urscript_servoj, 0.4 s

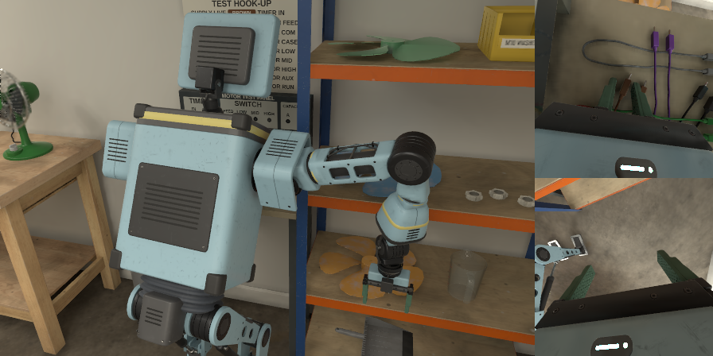R joints 49 115 -96 125 -126 18 -145, 104 -545 713, 0 -1 -100, 0 -100 1, 110. L joints 94 26 -71 86 91 -66 -40, 549 12 842, -2 -60 -80, -100 3 1, 27. Torso joints 381. Base. Camera -915 -597 1611, 83 34 -44, 37 -93 -3
servoj([0.8561, 2.0117, -1.6795, 2.1805, -2.2065, 0.3209, -2.5364]) # right
rq_move(0) # right
servoj([1.6418, 0.4574, -1.2372, 1.5040, 1.5832, -1.1575, -0.7047]) # left
rq_move(192) # left
set_torso([0.381])
set_base([0.000, 0.000, 0.0000])

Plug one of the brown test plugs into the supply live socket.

servoj([1.6325, 0.4537, -1.2400, 1.4970, 1.5758, -1.1496, -0.7098]) # left
set_base([0.000, 0.000, 0.0001])
